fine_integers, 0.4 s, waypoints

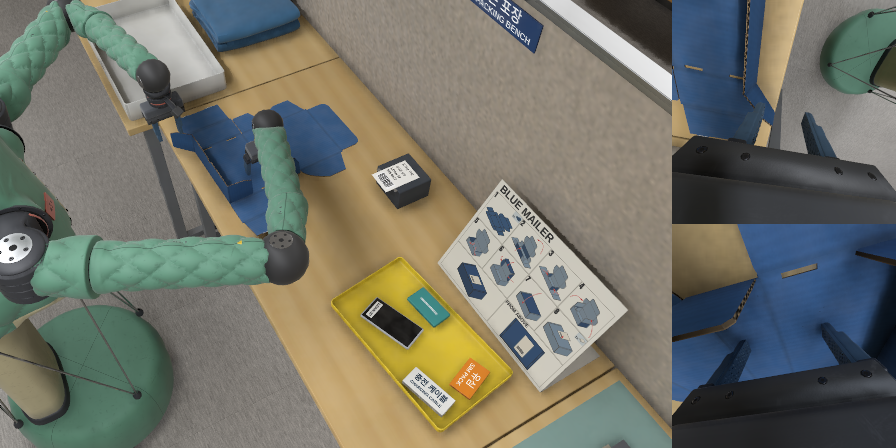R 742 36 17, -1 25 -97, -100 -4 0, 100. L 520 198 111, 0 -2 -100, -100 -4 0, 52. Base. Camera 285 -1200 1421, 30 53 -79, 87 -49 1
74218,3634,1711,-21316,20450,2785,9957,52017,19790,11146,22564,-21691,270,5227,0,0,0

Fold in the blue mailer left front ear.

74172,3632,501,-21400,20532,2616,9996,48667,20379,5047,22557,-21728,70,5227,-13,-13,-12
